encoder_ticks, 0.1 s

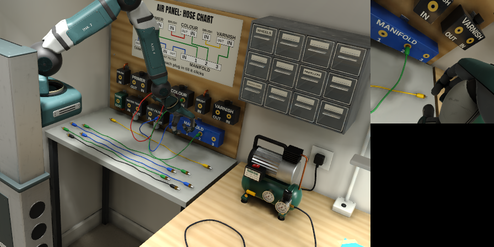R joints 37 45 118 -20 -8, 482 -305 151, -4 -7 -100, 86 -51 0, 11, tips 17 29 106, 18 65 108, 6 43 74. Torso joints 770. Camera -746 -1068 897, 77 47 -43, 56 -82 10
2469,2559,3388,1820,1956,11,17,29,106,18,65,108,6,43,74,770

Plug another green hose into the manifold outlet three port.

2486,2599,3400,1723,1801,10,17,28,106,18,65,108,6,43,74,770
